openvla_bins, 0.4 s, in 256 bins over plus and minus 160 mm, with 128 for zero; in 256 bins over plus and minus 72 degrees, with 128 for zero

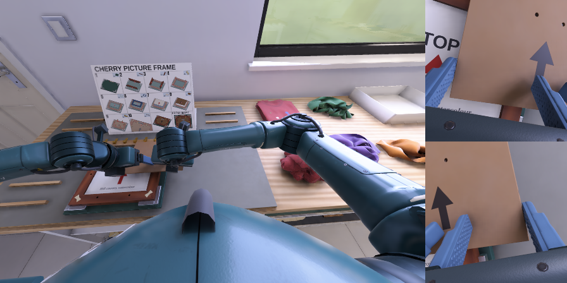R -131 72 493, -22 31 92, 97 11 20, 60. L -258 78 485, 11 29 95, 98 -18 -6, 88. Base. Head -4 48. Camera 1322, 0 -67 -74

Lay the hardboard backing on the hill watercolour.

79 145 113 127 128 128 134 78 144 113 127 128 128 199 128 128 128 128 128
